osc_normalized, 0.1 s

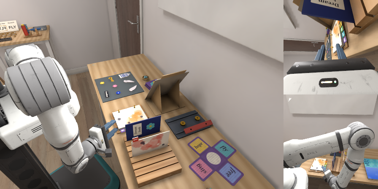R 236 -248 70, 94 30 -18, -10 -27 -96, 35. Base. Camera -20 -723 669, 53 58 -62, 73 -68 -2

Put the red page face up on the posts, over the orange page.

[-0.038, -0.008, 0.069, -0.065, -0.019, 0.072, 0.72, 0.000, 0.000, 0.000]
